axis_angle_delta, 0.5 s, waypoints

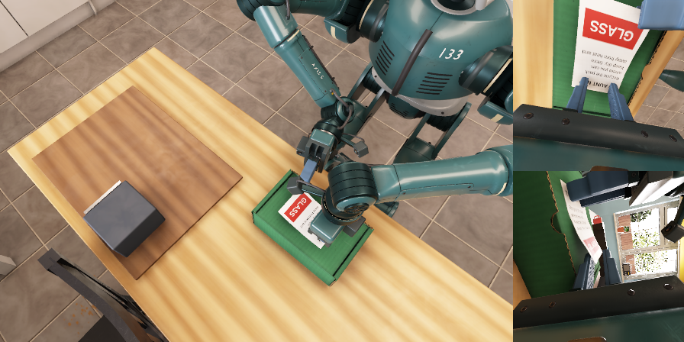R 526 -16 102, 97 23 -12, 12 4 99, 16. L 553 81 92, -1 -1 -100, -100 -1 1, 34. Base. Camera 786 123 741, -32 -33 -89, -66 75 -4

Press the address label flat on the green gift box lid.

right position: 0.1 0.0 -0.1; rotation: 0.00 1.00 0.04 0.1
left position: 0.1 -3.6 0.8; rotation: -0.02 0.99 -0.11 0.7; gripper: 3.4
base: 0.0 0.0 0.0
